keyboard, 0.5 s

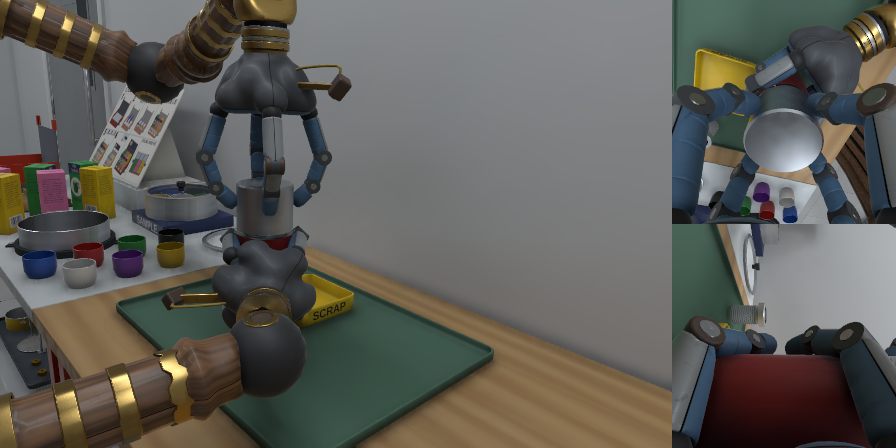R -97 257 721, -13 0 99, 69 -72 9, 24, tips 0 -24 171, 17 -1 170, -2 20 171, -16 1 171. L -90 148 663, -1 100 0, 27 0 -96, 69, tips 0 44 178, 45 0 178, 0 -44 179, -44 0 179. Camera 370, 1 27 96, 100 -4 0

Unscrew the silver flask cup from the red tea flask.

R> x15 index 0 1 0 middle 1 -1 0 L> e19 z12 thumb 0 15 3 index 18 0 4 middle 1 -19 4 ring -20 -2 3
